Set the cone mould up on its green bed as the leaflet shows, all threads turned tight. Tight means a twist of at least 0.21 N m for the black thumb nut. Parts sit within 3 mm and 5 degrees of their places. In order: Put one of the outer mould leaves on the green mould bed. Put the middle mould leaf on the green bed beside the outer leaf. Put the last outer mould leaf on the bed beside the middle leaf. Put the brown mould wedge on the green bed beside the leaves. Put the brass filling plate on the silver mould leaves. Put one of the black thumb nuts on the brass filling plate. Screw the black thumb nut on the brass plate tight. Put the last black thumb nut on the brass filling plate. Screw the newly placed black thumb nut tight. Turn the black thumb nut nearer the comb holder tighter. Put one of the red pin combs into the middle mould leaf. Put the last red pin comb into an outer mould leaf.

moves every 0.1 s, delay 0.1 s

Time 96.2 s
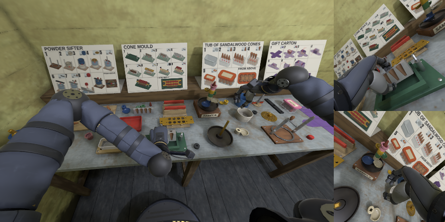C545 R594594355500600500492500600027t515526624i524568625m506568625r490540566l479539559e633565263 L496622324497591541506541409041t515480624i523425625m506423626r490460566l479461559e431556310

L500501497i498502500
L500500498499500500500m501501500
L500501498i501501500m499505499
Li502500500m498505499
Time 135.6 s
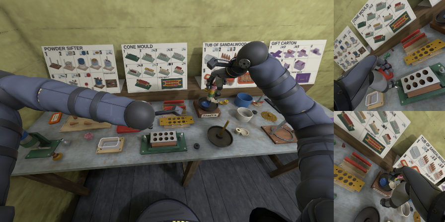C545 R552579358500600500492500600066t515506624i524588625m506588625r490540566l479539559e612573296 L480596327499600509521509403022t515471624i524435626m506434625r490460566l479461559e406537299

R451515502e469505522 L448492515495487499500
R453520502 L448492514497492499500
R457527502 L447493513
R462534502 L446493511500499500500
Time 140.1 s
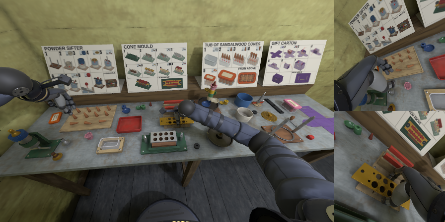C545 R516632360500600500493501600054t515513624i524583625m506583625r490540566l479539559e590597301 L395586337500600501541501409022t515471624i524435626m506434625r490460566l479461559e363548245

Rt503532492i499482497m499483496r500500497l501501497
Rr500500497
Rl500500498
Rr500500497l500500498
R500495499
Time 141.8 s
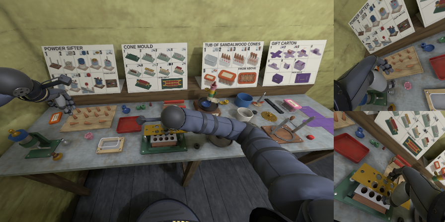C545 R498612329500600500493500600052t514514624i524581625m506581625r490543556l478542551e576592309 L395586337500600500541500409022t515471624i524435626m506434625r490460566l479461559e363548245

R498503495e501491504
Re502493503
hold
hold
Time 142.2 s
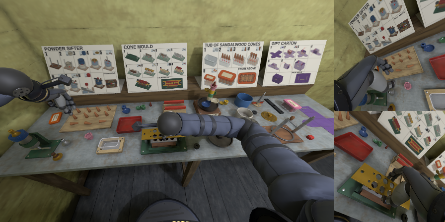C545 R496614326500600500493500600052t514514624i524581625m506581625r490543556l478542551e575589311 L395587337500600501541501409022t515471624i524435626m506434625r490460566l479461559e363548245

hold
hold
R500499499e500496502
R499500499500501500500e499494503
R499501500e500493503
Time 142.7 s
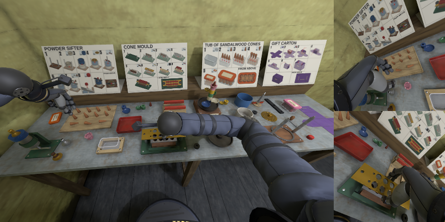C545 R496614325500600500493500600052t514514624i524581625m506581625r490543556l478542551e576588311 L395586337500600500541500409022t515471624i524435626m506434625r490460566l479461559e363548245

R500502500e502493502
R501504500e502496501
R500504499e501500500
R500504499e501502499
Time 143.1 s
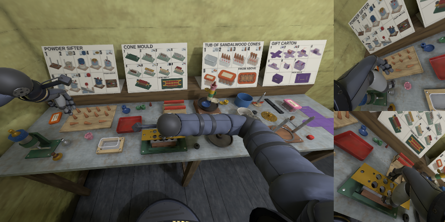C545 R496616326500600500494500600052t514514624i524581625m506581625r490543556l478542551e576585312 L395586337500600500541500409022t515471624i524435626m506434625r490460566l479461559e363548245

R500504499e501502499
R500504500e501502499
R500504500e501502499
R500504500e501502499
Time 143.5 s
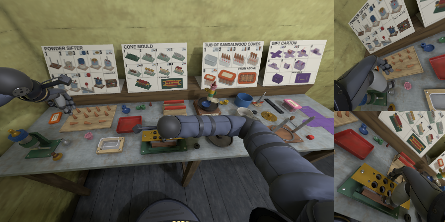C545 R496618326500600500494500600052t514514624i524581625m506581625r490543556l478542551e577587311 L395586337500600500541500409022t515471624i524435626m506434625r490460566l479461559e363548245

R500504499e501502499
R500504499e501502499
R500503499e501502499
R500502500e501500500
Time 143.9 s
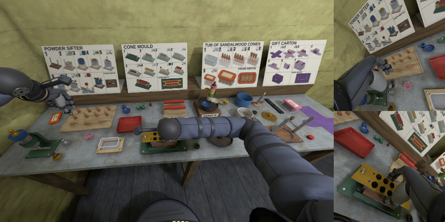C545 R496621326500600500494500600052t514514624i524581625m506581625r490543556l478542551e577588311 L395586337500600501541500409022t515471624i524435626m506434625r490460566l479461559e363548245

hold
hold
hold
Rt501518497i499491499m500491498
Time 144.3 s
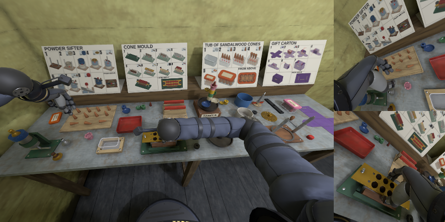C545 R496621326500600500494500600052t514514624i524581625m506581625r490543556l478542551e577588311 L395586337500600501541500409022t515471624i524435626m506434625r490460566l479461559e363548245

R500498499500500500500t500502500i500499500m500499500
Rt500499500i500501500m500501500
R499497500t500498500i500503500m500502500
R500495500t500497500i500504500m500503500
R501493500500499500500t500492499i500507500m500507500r500499502l500499501
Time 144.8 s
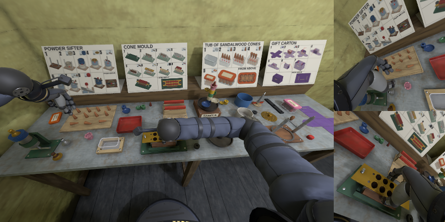C545 R496621326500600500494500600056t514511624i524583625m506583625r490543556l478542551e577587311 L395586337500600501541500409022t515471624i524435626m506434625r490460566l479461559e363548245

R506491499500495500500t501493500i500503500m500505500r500499504l501498503
R512490498500491500500t501496500m500501500l501497504
R520490497500484500500t501500500m500499500r500499506l501499505
R528490496500478500500
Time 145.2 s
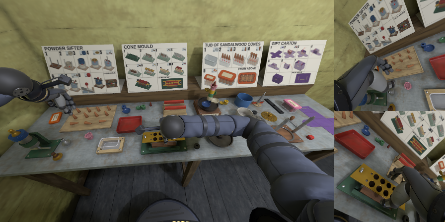C545 R499617325500600500487500599068t515504624i524588625m506588625r490541559l479540554e581585311 L395587337500600501541500409022t515471624i524435626m506434625r490460566l479461559e363548245

R536490495500472501500r500499505l500500503
R540490493500468500500t500501500r500500502
R543490492500466500500r500500502l500500502
R543491493499466500500
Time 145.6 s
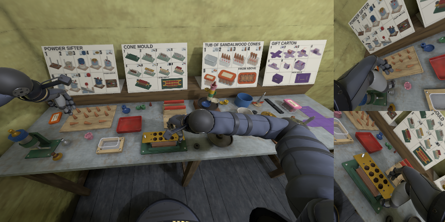C545 R512613323500600501450500586067t515506624i524587625m506588625r490540565l479539558e605578300 L395586337500600501541500409022t515471624i524435626m506434625r490460566l479461559e363548245

R543493493499466500500
R541497494499467501500
R536509495500467501500
R530523497500468501500
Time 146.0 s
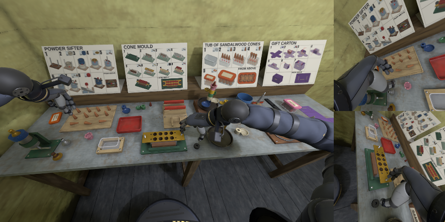C545 R530610320500600500414500552066t515506624i524587625m506588625r490540566l479539559e626568279 L395586337500600501541500409022t515471624i524435626m506434625r490460566l479461559e363548245

R519532498499477500500
R509535499499487500500
R502531499e498507501
R500523500e499505501
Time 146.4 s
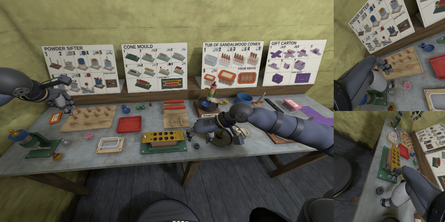C545 R539622318499600500402500520066t515506624i524587625m506588625r490540566l479539559e629569272 L395586337500600501541500409022t515471624i524435626m506434625r490460566l479461559e363548245

R500513500e499503501
hold
hold
R500500500
